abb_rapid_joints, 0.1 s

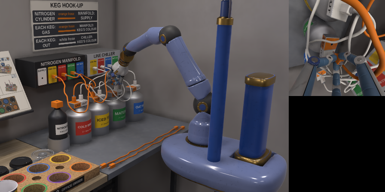R joints -10 28 -27 88 17 31 -7, 688 -120 267, 57 -16 -80, 78 -21 60, 9, tips 0 -9 143, 13 5 145, -13 5 146. Torso joints 581. Base. Camera -568 1346 702, 56 -79 -26, -81 -59 2
MoveAbsJ [-9.7,28.2,-26.5,88.0,17.2,30.6,-6.9], vmax, fine, tool0;
g_MoveTo 8.7;
Set_thumb [0.0,-8.8,143.5];
Set_index [13.3,5.1,145.4];
Set_middle [-13.0,5.2,145.7];
Set_torso [581.1];
Set_base [0.0,0.0,0.0];

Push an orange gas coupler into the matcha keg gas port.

MoveAbsJ [-11.3,28.6,-27.1,87.4,16.5,30.8,-5.1], vmax, fine, tool0;
g_MoveTo 0.0;
Set_thumb [0.0,-0.4,138.8];
Set_index [-4.9,-2.6,134.5];
Set_middle [6.2,-3.0,134.7];
Set_base [0.2,0.1,0.0];
